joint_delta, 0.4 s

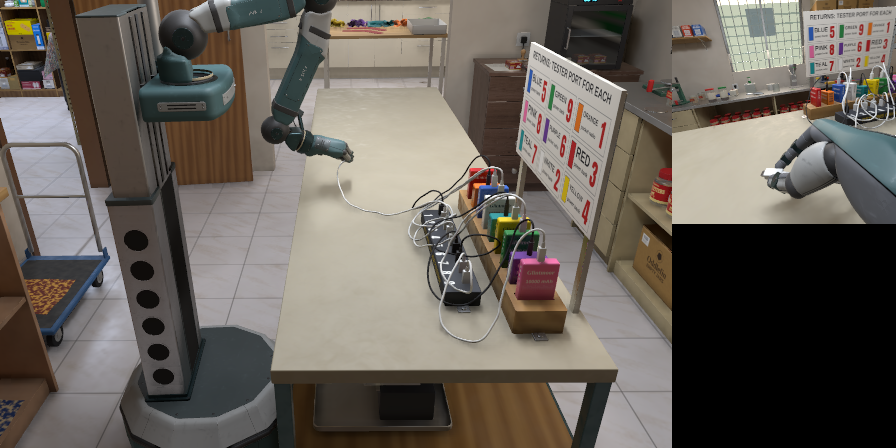R joints -10 70 137 -89 59, 457 107 78, 46 61 -65, 83 -55 8, 2, tips 16 35 125, 16 57 126, 7 45 63. Torso joints 800. Base. Camera 371 -1413 639, 3 89 -45, 100 -4 -1

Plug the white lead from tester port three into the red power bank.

R572284501774300498t501511497i502489497m500500500 B500500500
